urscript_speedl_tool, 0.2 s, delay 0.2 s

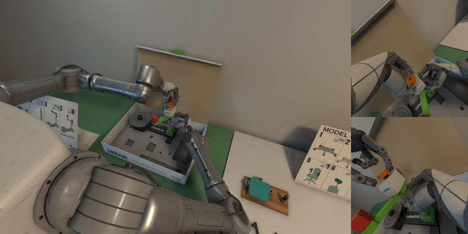R -10 707 675, -88 24 41, 42 -1 91, 18, tips 16 34 134, 26 68 135, 8 68 135, -11 47 60. L -14 603 673, 0 100 -1, -64 -1 -76, 34, tips 14 -25 134, 26 -75 136, 7 -76 136, -11 -43 71. Base. Camera 1678, 1 72 70, 100 -2 0

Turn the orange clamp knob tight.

speedl(in_tool([0.000, 0.000, 0.000, 0.00, 0.00, 0.00]), a=5) # right
rq_move(246) # right
set_thumb([0.000, 0.000, 0.000]) # right
set_index([0.000, 0.000, 0.000]) # right
set_middle([0.000, 0.000, 0.000]) # right
set_ring([0.000, 0.000, 0.000]) # right
speedl(in_tool([0.001, -0.003, 0.000, 0.02, -0.01, -0.74]), a=5) # left
rq_move(187) # left
set_thumb([-0.003, 0.008, -0.005]) # left
set_index([0.001, -0.007, -0.004]) # left
set_middle([0.000, 0.007, -0.004]) # left
set_ring([0.000, 0.000, 0.000]) # left
set_base([0.000, 0.000, 0.00])
